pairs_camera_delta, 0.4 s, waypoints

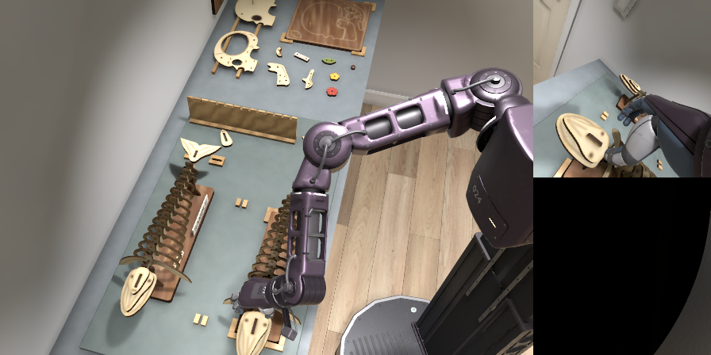R -26 286 1109, 1 55 84, -96 -23 16, 45, tips 13 10 105, 20 69 105, 5 68 105, -8 34 56, -18 33 50. Base. Camera 1289, 0 -58 -81

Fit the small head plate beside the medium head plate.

position x=+2 y=+3 z=-3 rotation rx=-0.4 ry=-0.1 rz=+0.0 grip=+1 thumb thumb_x=+0 thumb_y=+0 thumb_z=+0 index index_x=+0 index_y=+0 index_z=+0 middle middle_x=+0 middle_y=+0 middle_z=+0 ring ring_x=+0 ring_y=+0 ring_z=-1 little little_x=+0 little_y=+0 little_z=-1 | base forward=+2 left=-20 turn_left=+0.0
